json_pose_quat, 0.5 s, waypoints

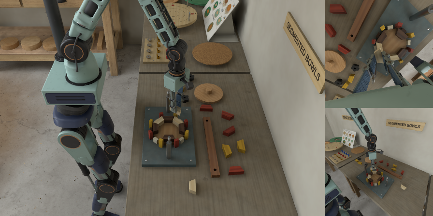R 419 -68 132, 2 0 -100, -64 -77 -1, 23. Base. Camera 367 -1033 1042, -1 72 -69, 100 0 0
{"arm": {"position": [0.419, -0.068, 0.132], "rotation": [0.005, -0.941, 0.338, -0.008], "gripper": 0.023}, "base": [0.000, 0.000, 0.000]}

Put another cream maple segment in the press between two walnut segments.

{"arm": {"position": [0.348, -0.159, 0.117], "rotation": [0.001, -0.924, 0.383, -0.007], "gripper": 0.012}}
